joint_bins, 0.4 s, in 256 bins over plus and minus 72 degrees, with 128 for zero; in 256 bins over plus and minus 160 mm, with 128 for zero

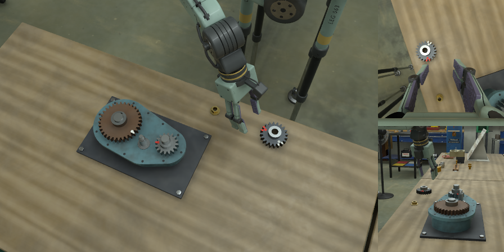R joints 86 111 -72 133 125 -67 159, 575 12 114, 14 35 -93, 93 -36 0, 56. Torso joints 599. Camera 1023 90 939, -40 -22 -89, -39 92 -6

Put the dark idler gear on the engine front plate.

114 133 119 139 119 143 141 118 128
